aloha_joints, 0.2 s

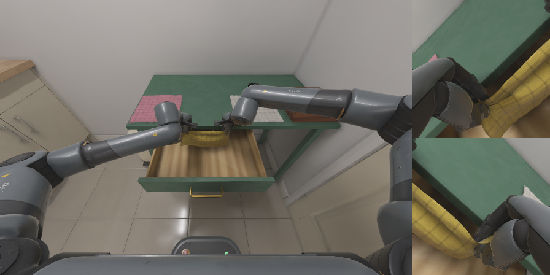R joints 81 62 -84 101 -119 55 -118, 583 -96 808, -1 0 -100, 99 12 -1, 0, tips 14 41 122, 24 50 123, 6 45 63, -14 43 57. L joints 48 54 -61 117 34 -70 65, 584 93 808, 2 0 -100, -99 16 -2, 0, tips 17 -44 121, 25 -59 125, 6 -60 123, -13 -53 121. Torso joints 534. Base. Head 0 49. Camera 128 0 1286, 66 0 -75, 0 -100 0
[0.843, 0.950, -1.057, 2.039, 0.586, -1.227, 1.134, 0.00, 0.017, -0.044, 0.121, 0.025, -0.059, 0.125, 0.006, -0.060, 0.123, -0.013, -0.053, 0.121, 1.412, 1.077, -1.474, 1.761, -2.085, 0.958, -2.053, 0.00, 0.014, 0.041, 0.122, 0.024, 0.050, 0.123, 0.006, 0.045, 0.063, -0.014, 0.043, 0.057, 0.534, 0.000, 0.000, 0.000, -0.001, 0.851]

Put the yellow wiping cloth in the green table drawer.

[0.827, 0.940, -1.069, 2.026, 0.559, -1.212, 1.138, 0.00, 0.020, -0.060, 0.114, 0.024, -0.043, 0.119, 0.006, -0.055, 0.121, -0.013, -0.053, 0.121, 1.397, 1.066, -1.481, 1.756, -2.109, 0.948, -2.038, 0.00, 0.020, 0.061, 0.113, 0.022, 0.031, 0.113, 0.006, 0.045, 0.064, -0.013, 0.042, 0.057, 0.534, 0.000, 0.000, 0.000, -0.002, 0.851]
